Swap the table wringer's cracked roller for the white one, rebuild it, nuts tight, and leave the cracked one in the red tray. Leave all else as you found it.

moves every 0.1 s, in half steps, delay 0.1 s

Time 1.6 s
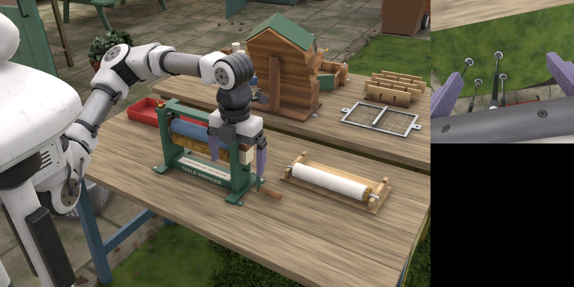C532 R503639442500600501584500445110e434597498

hold
R500494500
R500480500e500482500
R500464500e500464500
R500452500e500454500
R500450500e500454498
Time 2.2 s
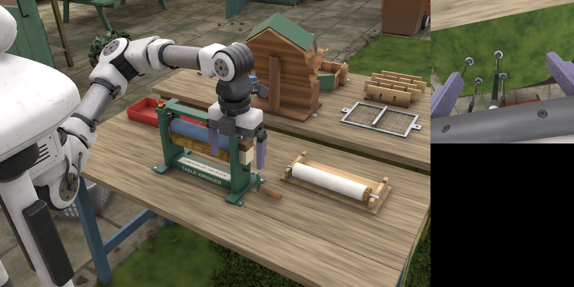C532 R503634442500600501584500445110e434593498

R500454500e500456498
R500466500e500462500
R500482500e500474502
hold
R500502500
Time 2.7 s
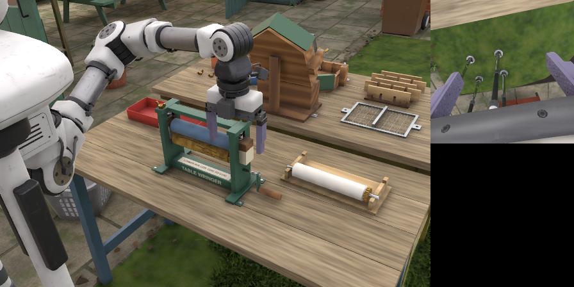C532 R503625442500600501584500445110e434582498

hold
hold
hold
B504496500
B512488500
B522479500
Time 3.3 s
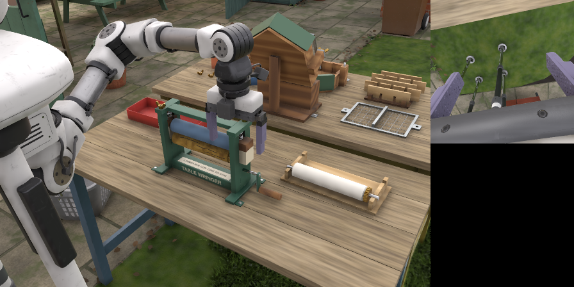C532 R503625442501600501584500445110e434582498

B530471500
B534467500
B534467500
B530470500
B523476500
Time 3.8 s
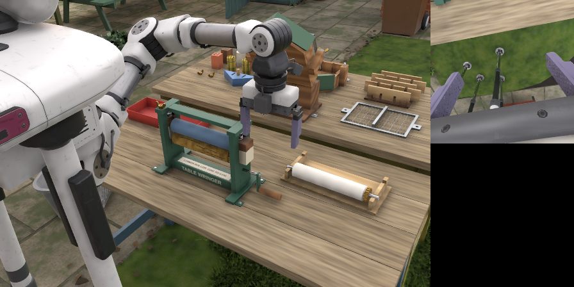C532 R525625447500600501584500445110e455582503

B514485500
hold
hold
R490502527500500500460 B500500500
R486510559500500500460
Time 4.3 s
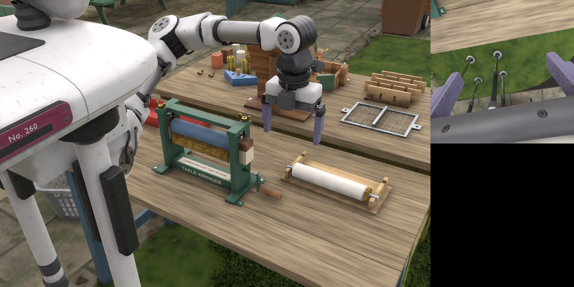C532 R534625449500600501584500445110e465582505

R480520591500500500460
R472522608
R468522618500500500460
R470524620500500500460
R472528620500500500460
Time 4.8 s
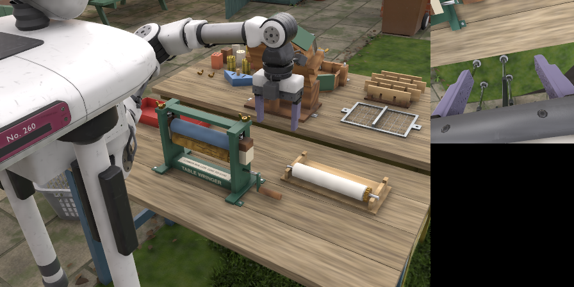C532 R528629473500600500584500445074e450590513

R470528618502500500460
R470526618502500500460
R470526618502498500469
R472528618e450500501
R472530612500500500500e456486495
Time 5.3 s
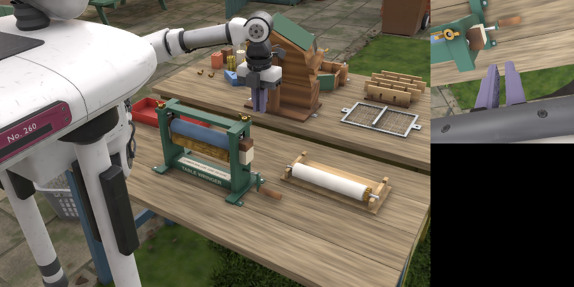C532 R520637505500600501584500445002e433599518

R476524593e472498498
R483520565
R494512534
hold
hold
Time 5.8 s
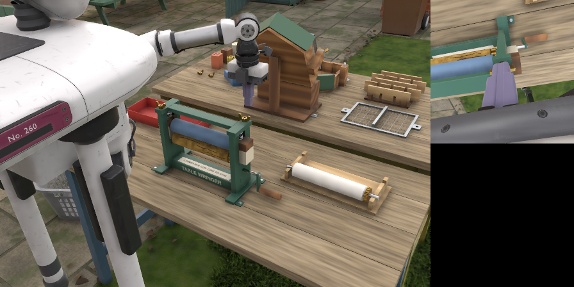C532 R515643527500600500584500445000e426599518

hold
R500500500
hold
R500510500
R500528500
R500538500
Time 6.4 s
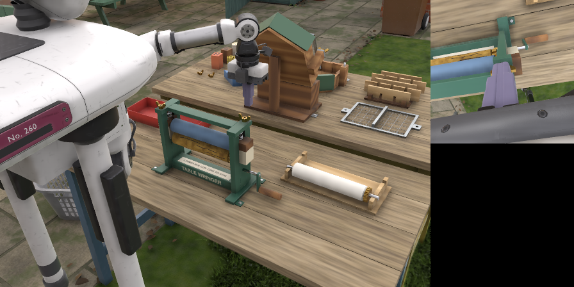C532 R515643527500600501584500445000e426600518

R500536500
R492524505
R477510512500504500500
R464502505500506500500
R455500485500506500500
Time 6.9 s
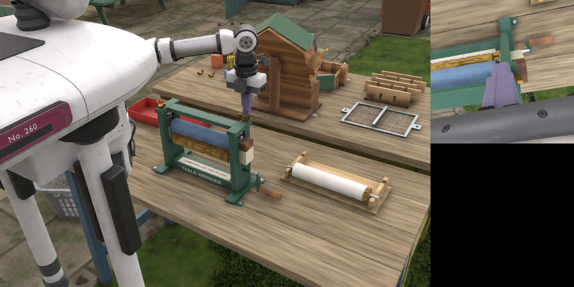C532 R513651528500600501583500445000e424603518

R466498464500506500500
R486498447500506502500
R516498449500506500500
R543500465500506500500
R553500490498506500500
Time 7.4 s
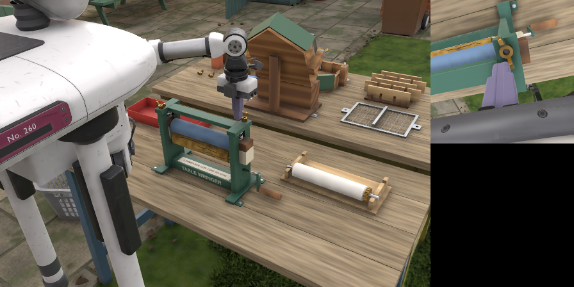C532 R507651520500600501580501440000e418603518

R551500520498506500500
R531500544500506500500
R504500554500506500500
R475500546500506500500
R452500527502506500500
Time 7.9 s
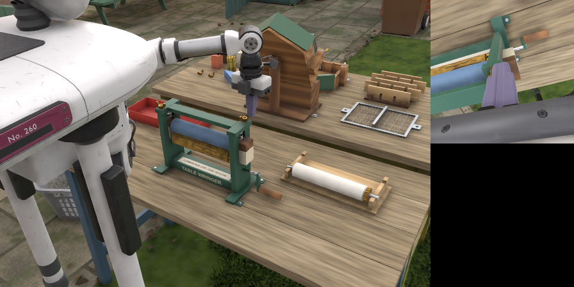C532 R517650525500600500577500436000e427603519

R446500500502506500500
R454498469500506500500
R477498450500506500500
R508500444500506500500
R535500460500506500500
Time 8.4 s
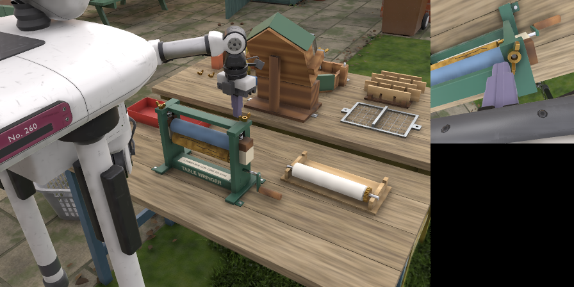C532 R506650523500600501573501432000e417604518

R553500482498506500500
R551500512498506500500
R537500539500506500500
R510500553500506500500
R480500551500506500500
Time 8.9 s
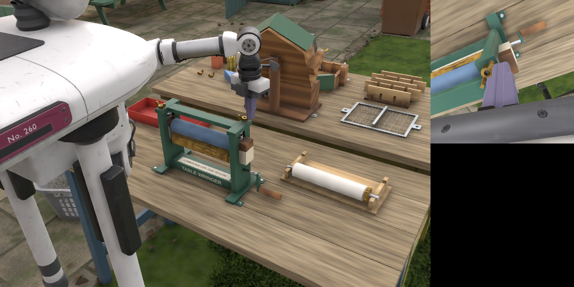C532 R517650521500600501569500428000e427604519

R458500533500506500500
R445500506502506500500
R452500477502506500500
R469498454500506500500
R500498446500506500500
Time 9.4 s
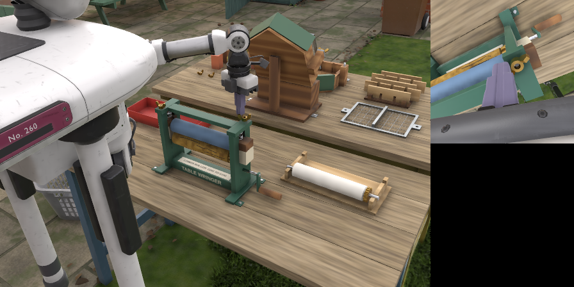C532 R507650526500600501565501424000e418604518

R529498454500506502500
R550500475498506502500
R556500504498506500500
R542500531500506500500
R518500551500506498500
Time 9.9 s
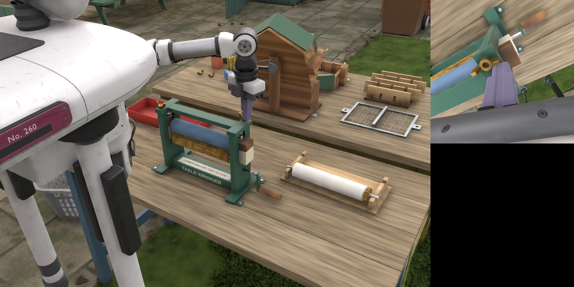C532 R514650518499600501561501421000e425604519

R490500553500506498500
R461500539500506500500
R449500515502506500500
R447500484500506500500
R465498459500506500500
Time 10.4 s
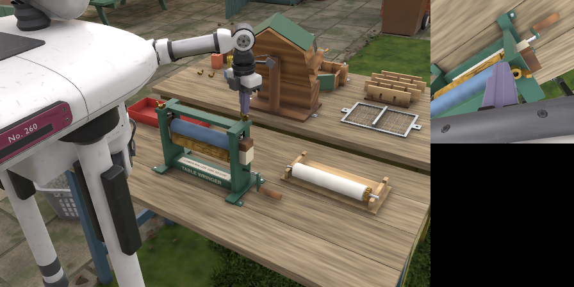C532 R511650528500600501556501417000e422605518

R490498447500506502500
R519500451500506502500
R544500467500506500500
R552500496500506500500
R544500525498506500500
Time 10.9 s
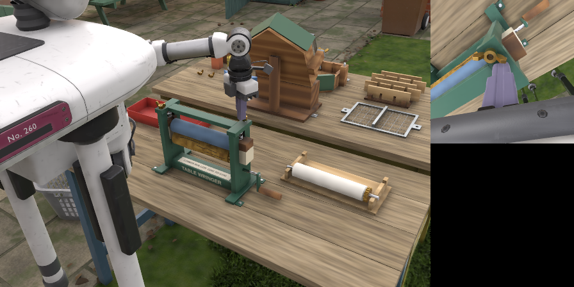C532 R511650518500600501552501414000e421604518

R530500534498506500500
hold
R504500506
hold
hold
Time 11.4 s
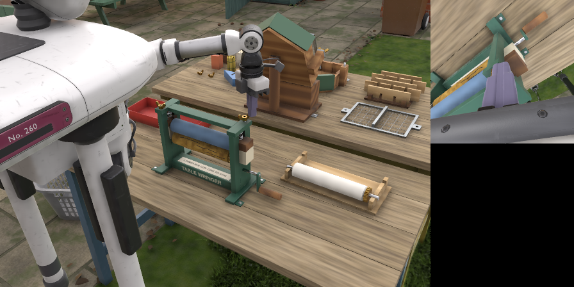C532 R517650522500600500548500413000e428604519

R500490500502500500530
R498480502
R488484501500506500500
R478494502500510500500
R474500502500512498500
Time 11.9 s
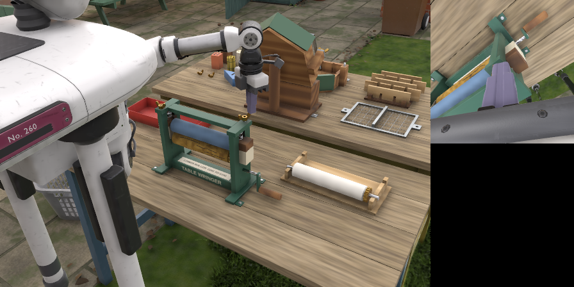C532 R516647523500600501547501412002e427603519

R476502502500512498500
R486512501500508500500
R496522500
R500526500
R500524500500500500470
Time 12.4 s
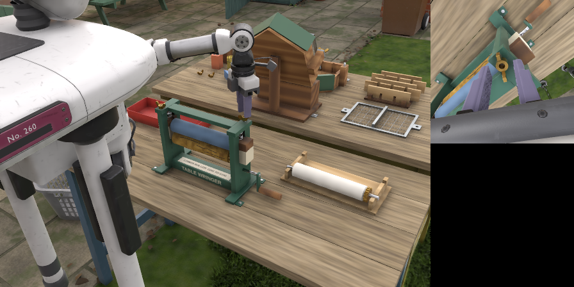C532 R512649523500600501540501408030e422605519

R500514500
R500506500
hold
hold
hold
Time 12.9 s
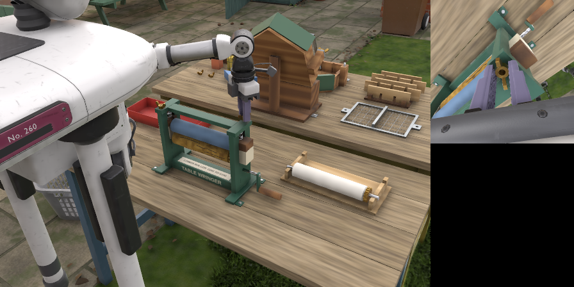C532 R511653523500600501540501408016e422607519

R500500500500494500500
R500500500500456500500
R500500500500414500500
R500500500500394500500
R500498500500388500500
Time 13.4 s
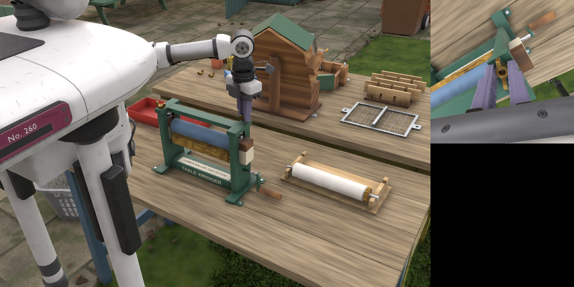C532 R512653523500600501567501426016e422605519

R500498500500386500500
R500498500500386498500
R500498500500386498500
R500498500500386498500
R500498500500386498500
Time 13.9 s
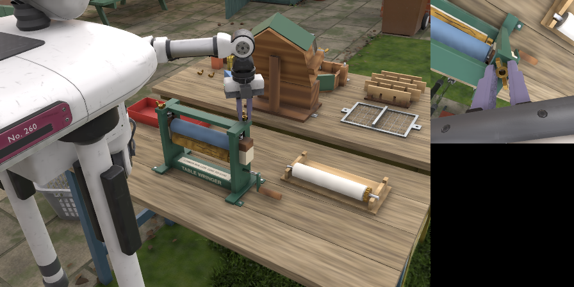C532 R512653523500600502598500521016e422599517

R500498500500384498500
R500498500500384498500
R500498500500386498500
R498498500500392500500e498494498
R498496502498404500500e500506502
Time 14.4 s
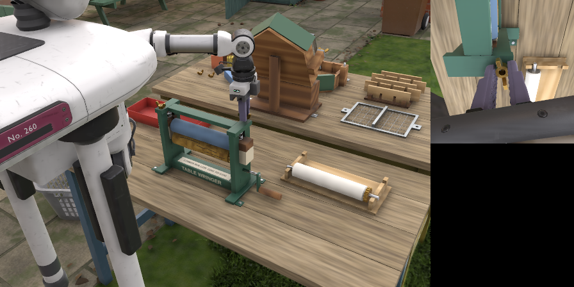C532 R512652523500600502529498596016e422592515

R500486500498442500500
R500474500500480500500
R500478500
hold
R500500500500500500500
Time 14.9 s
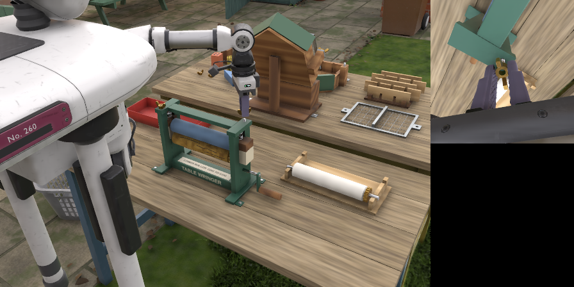C532 R512648523500600501484499599016e422591515

hold
R500500494
R508498466
R517500431e516510505
R525520403e527530514
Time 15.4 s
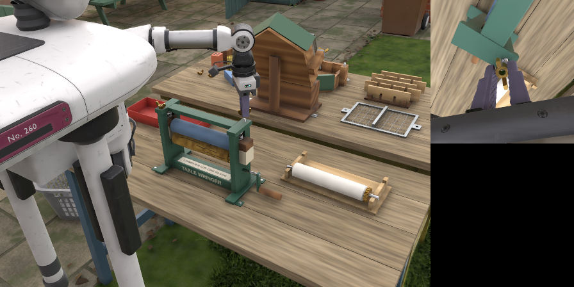C532 R512648520500600501484499599016e422590514

R526546392e535528512
R523572397e541522509
R518588407e545530509
R516598415500502500500
R512604421
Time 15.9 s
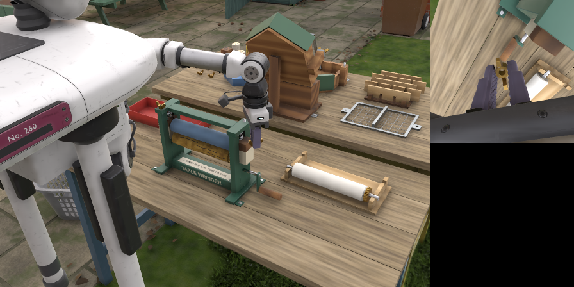C532 R518662494500600502484498599016e432597517

R511606423
R511606425
R511608427
R511604429498502498500
R510590439
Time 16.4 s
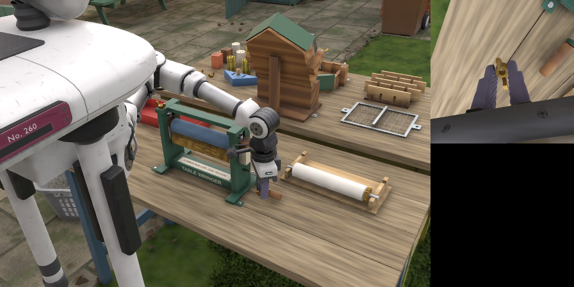C532 R522692474500600502485498599016e448610518

R507574452
R504560474500500500500
R501550492
R500538500
R500526500500500500516
